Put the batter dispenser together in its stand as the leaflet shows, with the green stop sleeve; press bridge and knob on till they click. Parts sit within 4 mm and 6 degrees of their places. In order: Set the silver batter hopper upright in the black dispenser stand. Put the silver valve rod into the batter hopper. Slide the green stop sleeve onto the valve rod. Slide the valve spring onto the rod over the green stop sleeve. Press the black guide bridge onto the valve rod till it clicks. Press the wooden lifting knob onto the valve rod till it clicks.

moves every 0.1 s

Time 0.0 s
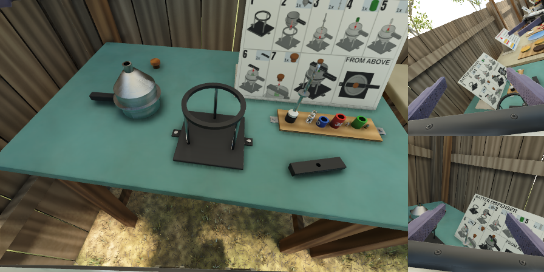C553 R582522305450507586586498551128e617592239 L466508308587507548542541419128e391577272

hold
B500500494
B500500479
L501500500 B500500462
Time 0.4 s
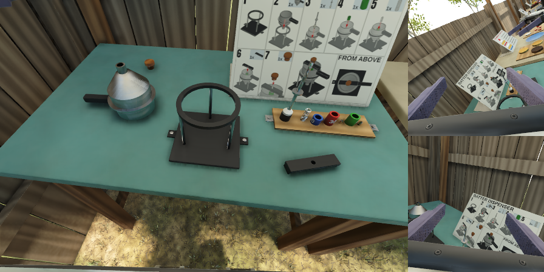C553 R582522305450507586586498551128e617592240 L466508308587507548542541419128e390577270

R502500499 B500500453
B500500457
R500500500 B500500471
B500500488
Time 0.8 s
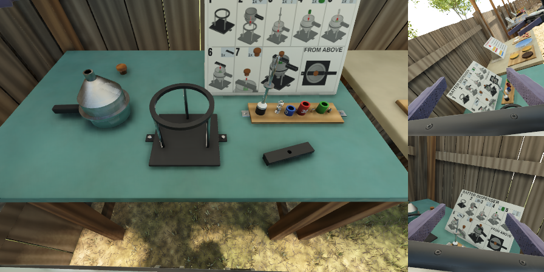C553 R583522305450507586586498551128e617592239 L466508308587507548542541419128e391577271

R498500501
L499500500
hold
hold
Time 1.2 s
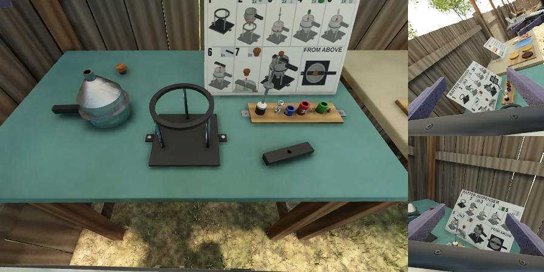C553 R582522305450507586586498551128e617592239 L466508308587507548542541419128e391577272

L496507505497498502500
L491515510493495504500
L487522514489492506500
L484528517487491507500
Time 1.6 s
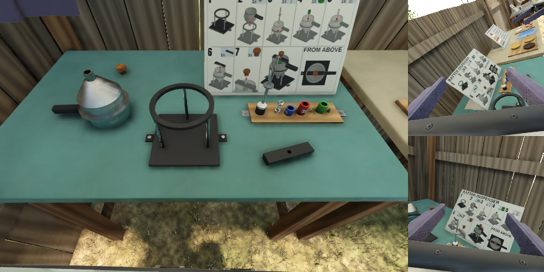C553 R582522305450507586586498551128e617592239 L462516313582519554546534418128e387575269

L482530519486490508500
L482530519485490508500
L482530518485490508500
L482530518486490508500e491488496
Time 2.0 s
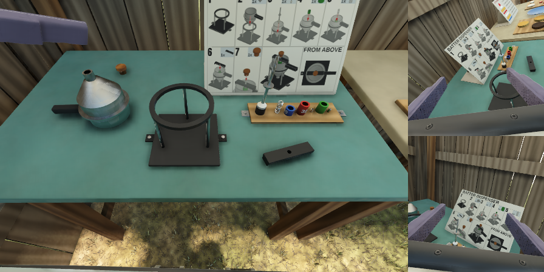C553 R582522305450507586586498551128e617592239 L455527320572538558554523419128e381571264

L482529518486490508500e493488498
L481529518486490508500e493486498
L481530516486490509500e494486500
L481530516486490508500e498488504
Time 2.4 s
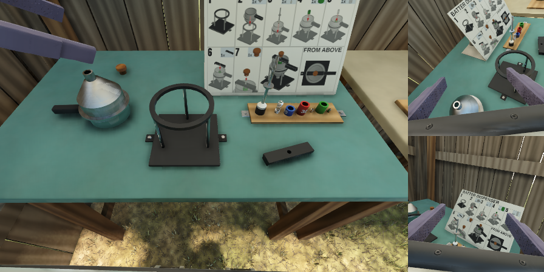C553 R582522305450507586586498551128e617592239 L445542329555561557565512425128e378565264

L481529516486489508500e497487503
L482529516486490508500e495481502
L482528516486490508500e496482503
L481528515486490508500e500483507
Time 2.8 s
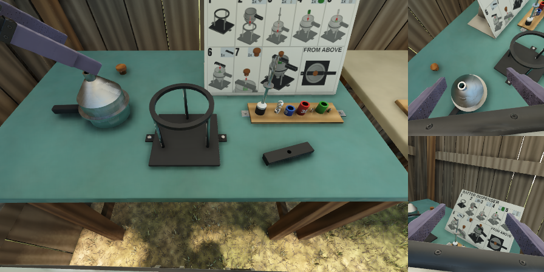C553 R582522305450507586586498551128e617592239 L437555336538579548575504434128e377558265

L481528515485490508500e502485509
L482527514486490508500e503484510
L485522512489492507500e503487508
L489516508492494505500e502491505
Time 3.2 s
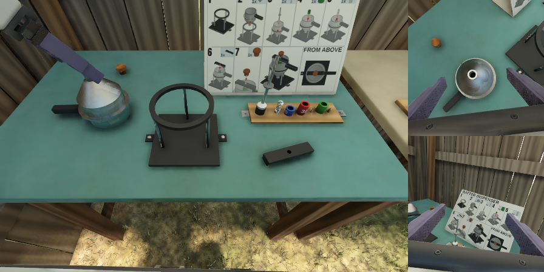C553 R582522305450507586586498551128e617592238 L430566341524590536583500444128e378552269

L494509504496497503500e501494503
L498503501499499501500
hold
hold
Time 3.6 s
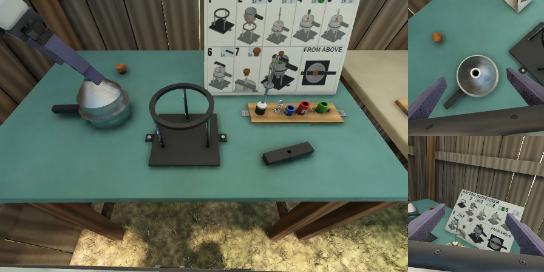C553 R582522305450507586586498551128e617592239 L429567342522591534584500446128e378550270

L502515502
L503530504
L503535505
L502533504
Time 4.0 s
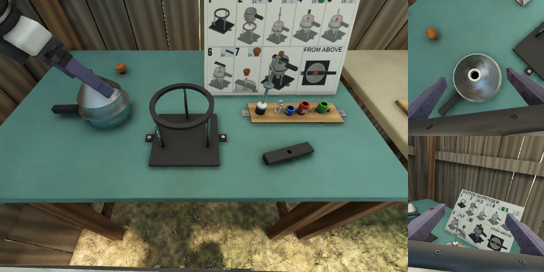C553 R582522305450507586586498551128e617592239 L430579344522591534584500446128e377554268

L502531503
L501529502
L501521501
L501511501
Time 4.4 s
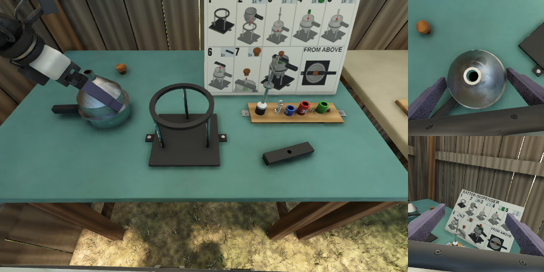C553 R582522305450507586586498551128e617592239 L430590344522591534584500446128e376558265

L500504501
L500501500
hold
L500500500500500500460
L500500500500500500460
L500501500500500500460
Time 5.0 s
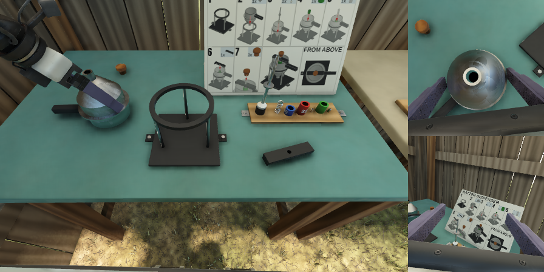C553 R582522305450507586586498551128e617592239 L430591345522591534584500446128e376559264

hold
hold
L500500500500500500460
L500500500500500500490
L500500500500500500490
L500500500500500500490
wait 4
R499502502498498503500 L501483500
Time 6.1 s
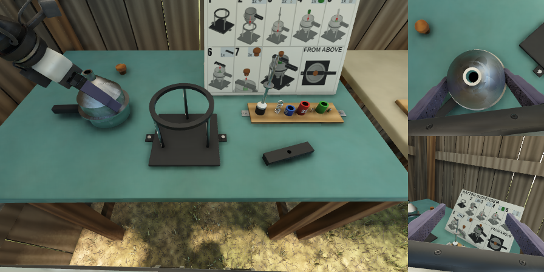C553 R582522305450507586586498551128e617592239 L430591345522591534584500446110e376559264

R497505505495495506500 L503466499500500499500
R496508507493493510500 L512457498500498496500
R495509508491492512500 L522457496499497492500
R495509508490491513500 L531458494498496488500
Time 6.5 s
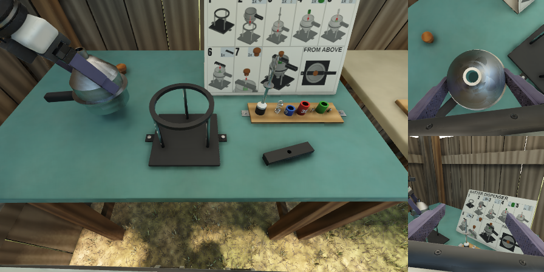C553 R580525308440508580580515558128e616593239 L435575344527590534585494448110e379554270

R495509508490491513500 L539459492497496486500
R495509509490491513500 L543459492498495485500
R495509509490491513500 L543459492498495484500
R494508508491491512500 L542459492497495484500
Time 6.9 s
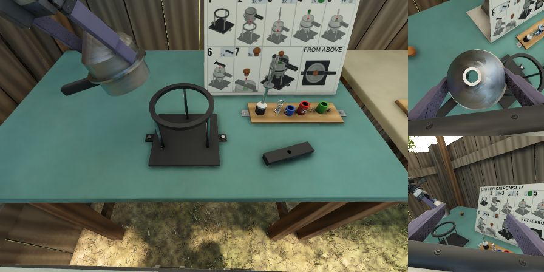C553 R578529312428507569565540564128e615594240 L453557340545583533585472455110e385551278

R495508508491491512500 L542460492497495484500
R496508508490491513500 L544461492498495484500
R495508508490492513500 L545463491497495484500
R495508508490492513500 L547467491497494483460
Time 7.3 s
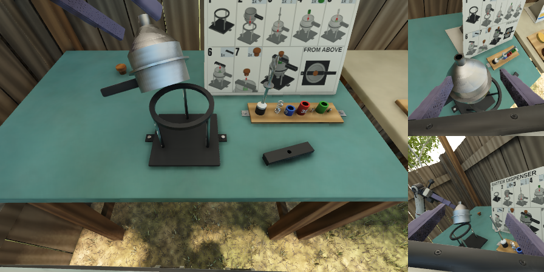C553 R576532316418502558547561564128e613595241 L473540337560572534579451464100e392548285

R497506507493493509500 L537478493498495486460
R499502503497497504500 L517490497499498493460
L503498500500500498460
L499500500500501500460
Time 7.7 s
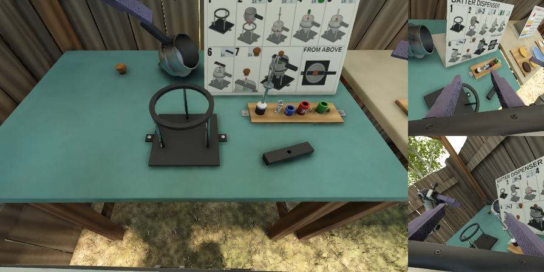C553 R575534317415498552537569563128e612596242 L483533335567564536574441468055e395548287

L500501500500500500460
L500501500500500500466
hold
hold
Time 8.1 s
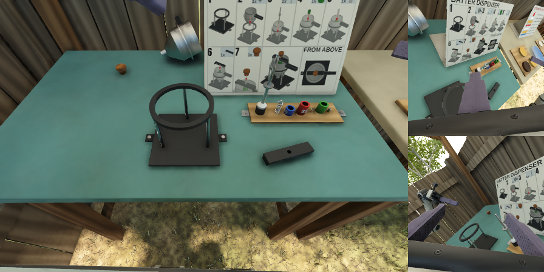C553 R575534317415498553537569563128e612596242 L482534335568564536574441468000e395548287

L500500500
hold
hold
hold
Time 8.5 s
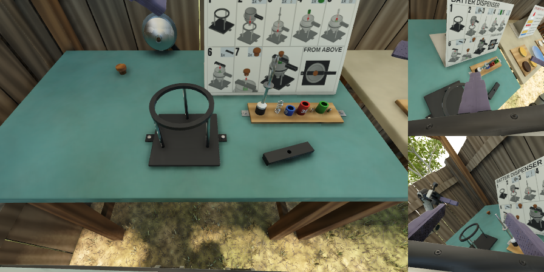C553 R575534317415498553537568563128e612596242 L482534335568565536574441468000e395548287

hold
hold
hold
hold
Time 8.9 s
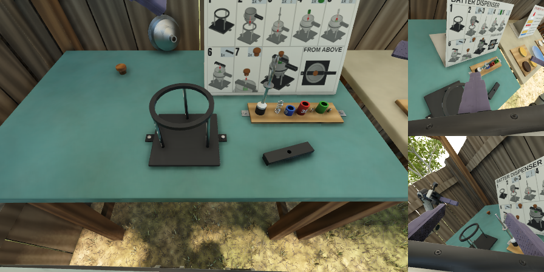C553 R575534317415498553537568563128e612596242 L482534335568565536574441468000e395548287

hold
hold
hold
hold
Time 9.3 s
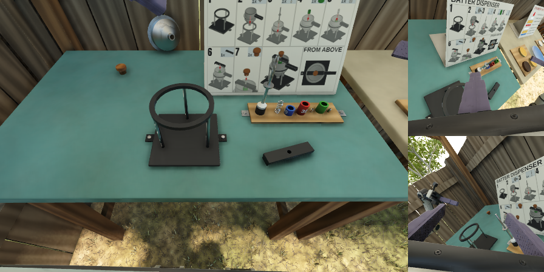C553 R575534317415498553537568563128e612596242 L482534335568565536574441468000e395548287

B505500496
B518500488
B534499478
R501502503 B545499471
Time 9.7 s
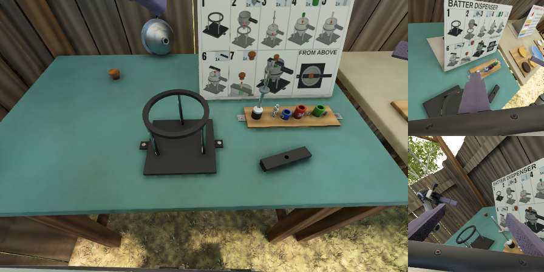C553 R575534317415498553538568563128e612596243 L482533335568564536574441468000e395548288

B546499470
L501500500 B538499476
B523499485
hold
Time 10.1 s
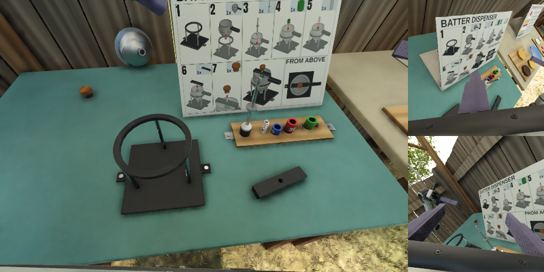C553 R575534317415498553537569562128e612596242 L483534335567565535574441468000e395548287

R499498498 L499498497
hold
hold
hold
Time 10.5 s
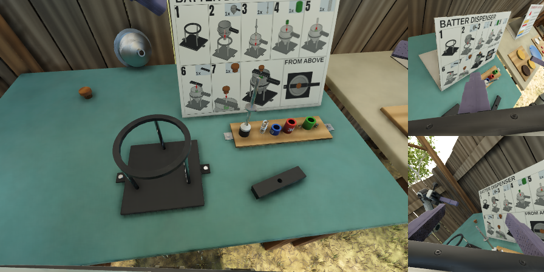C553 R575534317415498553537569563128e612596242 L483534335568565536574441468000e395548287

hold
L495505509500496502510
L489512520500491503524
L483518529500486505500
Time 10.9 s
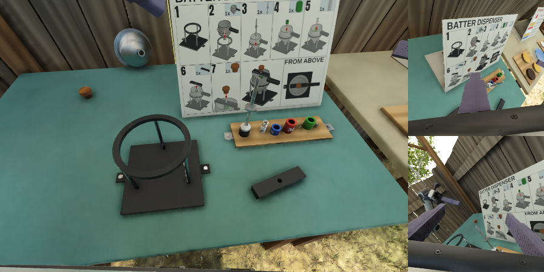C553 R575534317415498553537568563128e612596242 L480536339564566540577442473000e395548287

L479522535501483506540
L477523538501482507500
L477524538500482507538
L477523538501482507500
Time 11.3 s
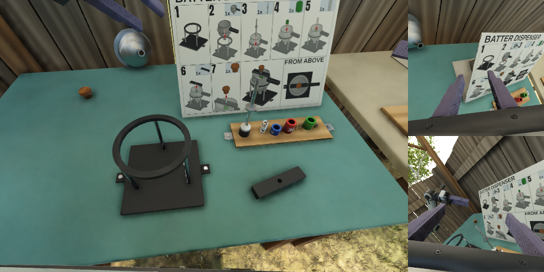C553 R575534317415498553537568563128e612596242 L470546355544571554587451494057e395548287

L477523537501482507515
L477523537501482506500
L477523537501481506516
L477523536501481507500
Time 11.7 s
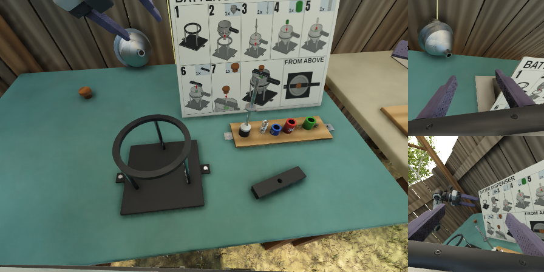C553 R575534317415498553537568563128e612596242 L460557372520574564589459519088e398549289

L477522536501482507515
L477522536501482507500
L476522535501482507516
L477522535501482507500
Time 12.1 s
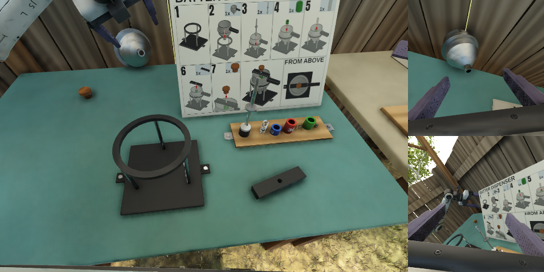C553 R575534317415498553537568563128e612596242 L450565386497575566586467540113e406548294

L478521534501482506508
L482517527501485505500
L486513520501489504500
L493507511
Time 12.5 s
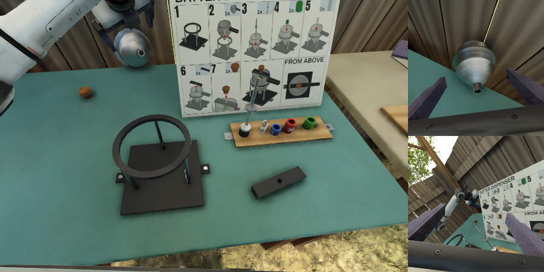C553 R575534317415498553537569562128e612596242 L441574398475573563576474560128e417547298

hold
L500499500
hold
L500502501
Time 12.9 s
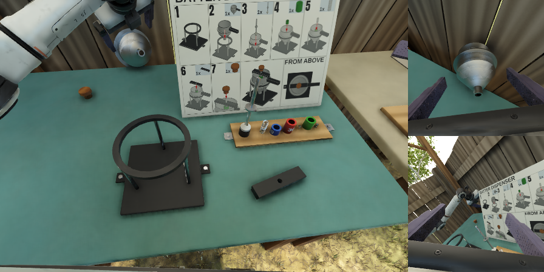C553 R575534317415498553537568563128e612596242 L440575400473573563575475562128e418547299

L497512508
L494522515
L493527518
L494527518
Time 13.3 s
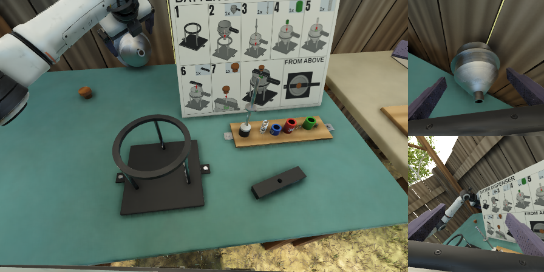C553 R575534317415498553537569563128e612596242 L438583406473573563575475562128e420549299

L494525517500500500500
L494522516e513499503
L495515511e509496503
L498507506
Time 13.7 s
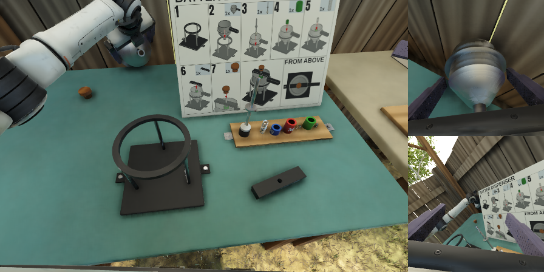C553 R575534317415498553537569563128e612596242 L435592412472573562575475562128e426549300

L500503502
hold
hold
L500500500500500500460
L500501500500500500460
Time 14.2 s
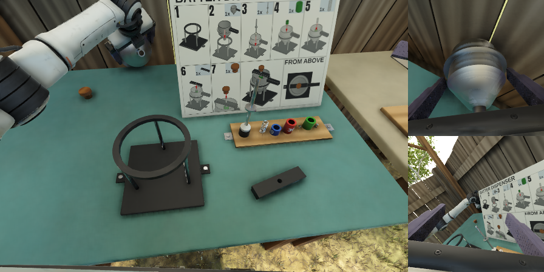C553 R575534317415498553537568563128e612596242 L435593413473573563575475562128e426550301

L500501501500500500460
hold
L500499500500500500460
L500499500500500500490
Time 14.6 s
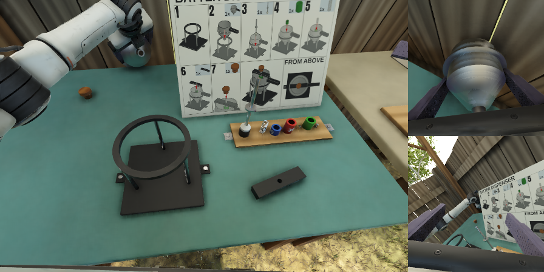C553 R575534317415498553537569563128e612596242 L435594413473573562575475562111e427550301

L500499500500500500490
L500499500500500500490
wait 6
L500499499
hold
hold
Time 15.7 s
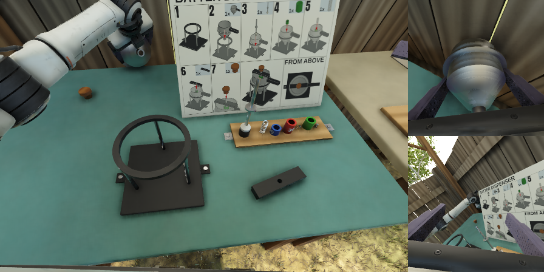C553 R575534317415498553537569563128e612596242 L435593413473573562575475562111e427550300

L500493499503504501500
L500488498506508502500
L500483497508510501500
L501479497509510501500
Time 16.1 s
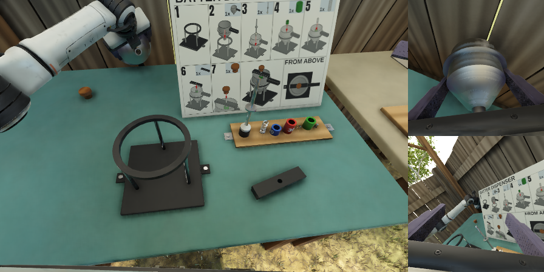C553 R575534317415498553537568563128e612596242 L435590412477569569580473554111e417552298

L500474497508510502500
L501469497508509502500
L501465497507508501500
L501465497506508501500
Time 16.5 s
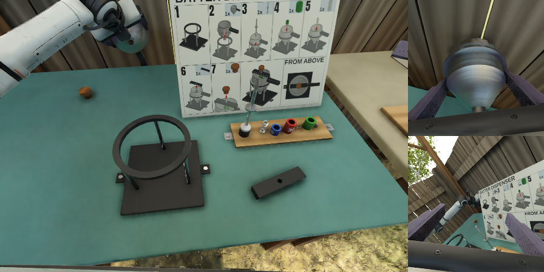C553 R575534317415498553537568563128e612596242 L435577411487558580588469537111e406551293

L500464495505506501500
L501465492504504501500
L502466487503503501500
L502468480
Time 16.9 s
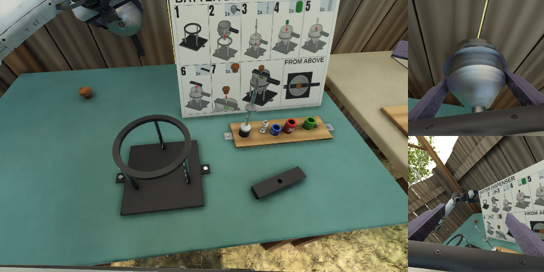C553 R575534317415498553537569563128e612596242 L435561407492553584591469528111e400547291

L503472473
L504476469
L503482472
L502487479
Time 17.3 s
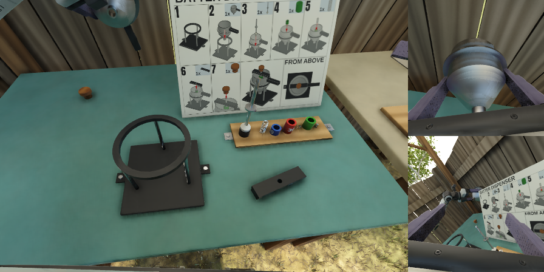C553 R575534317415498553537568563128e612596242 L437551395492553585591469528111e395544287

L501493489
hold
hold
hold
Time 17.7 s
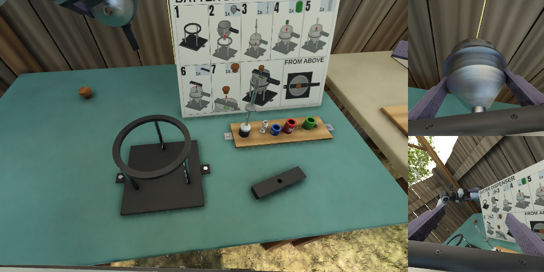C553 R575534317415498553537569563128e612596242 L437549392492553584591469528111e394543286

L500499500501501500500
L502499497501502499500
L504500492500505496500
L507500486499510494500
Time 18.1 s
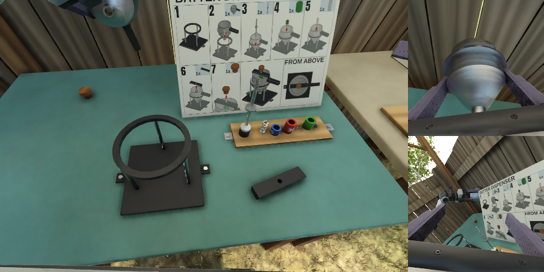C553 R575534317415498553537569563128e612596242 L438549390497553585591466524111e392544285

L508499481498513492500
R493499501498499500500 L510499477498515490500
R482497504494498500500 L511499476498515490500
R468494507490497500500 L511499477498515491500
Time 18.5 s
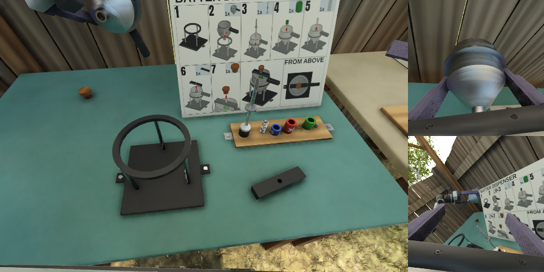C553 R571533318414501551536571560128e613594243 L443549381523554581589454506111e383547276

R456492509487496501500 L511499477497516491500
R450491510485495501500e512479521 L510498476497516490500
R448491511484494501500e510475527 L510498476498515490500e487503482
R448493511484494501500e505474530 L510498476498515490500
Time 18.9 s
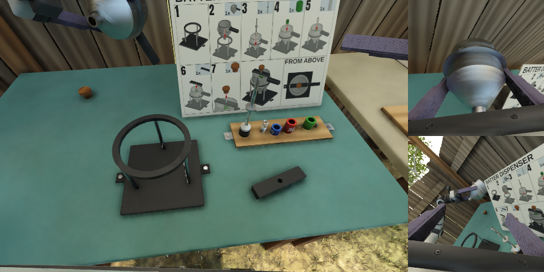C553 R550529322410511543532583546128e618585252 L448549371549552570580441487111e377549268

R448495510484495501500e499476533 L510498475498515490500
R447498510484495501500e491480537 L509498475498515490500
R447501511484495501500e483484539 L509498475498515490500
R447504511483494501500 L509497474497516490500
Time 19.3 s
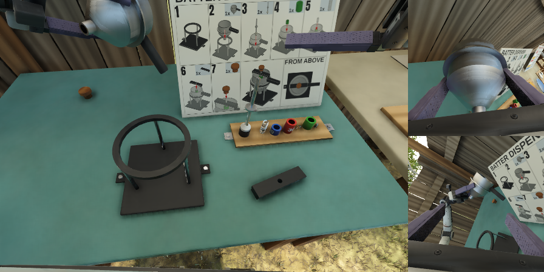C553 R530529326408519533529591529128e614576268 L451548361569545557567431473111e374552263

R447507510483494501500 L509497474497516490500
R448510510484495501500 L509497474498515490500
R448512510484495501500 L509497474498515490500
R448514510484495501500 L508496473497516490500
